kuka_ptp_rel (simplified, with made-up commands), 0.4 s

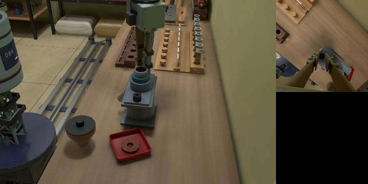R joints 17 44 93 0 43 128, 829 -238 156, 0 0 -100, 58 -81 0, 24. Torso joints 164. Camera 940 -1075 637, -13 81 -57, 99 16 1

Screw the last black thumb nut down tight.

PTP_REL {A1 0.00, A2 0.01, A3 -0.02, A4 -0.02, A5 0.03, A6 13.40}
GRIP(0.0)
